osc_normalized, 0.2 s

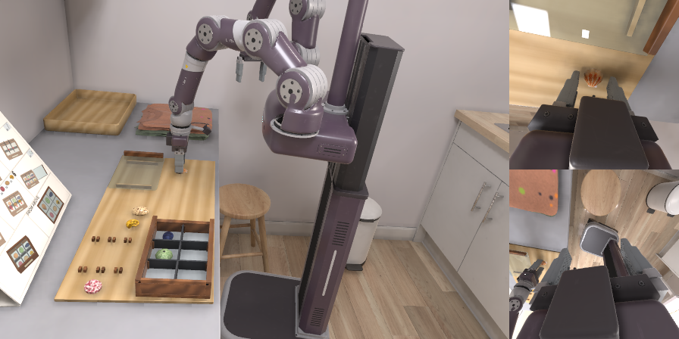R 237 -379 1075, 0 0 -100, -83 -56 0, 94. L 420 -19 835, 0 -1 -100, 18 -98 0, 54. Base. Camera 118 1144 1488, 3 -88 -47, -99 -10 12

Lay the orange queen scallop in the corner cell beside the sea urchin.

[0.000, 0.000, 0.000, 0.000, 0.000, 0.000, -1.00, -0.001, 0.000, -0.066, 0.000, 0.000, 0.000, -0.14, 0.000, 0.000, 0.000]
